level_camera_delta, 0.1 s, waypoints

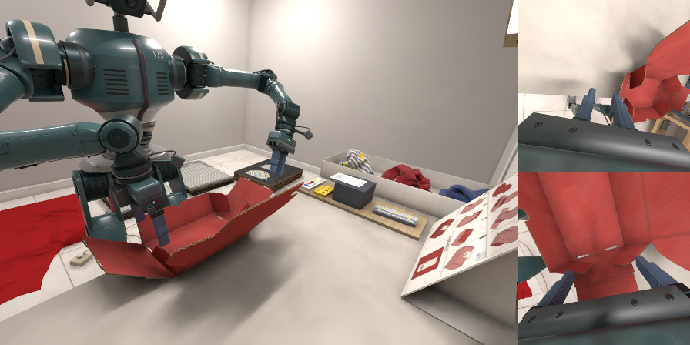R -212 317 443, 12 99 7, 71 -4 -70, 110. L 78 286 750, -15 89 -44, -60 -43 -67, 30. Base. Camera 1223, 3 37 93, 100 -7 0

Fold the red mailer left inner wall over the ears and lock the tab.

R498515501500500500500 L488532489500500500500 B500501500
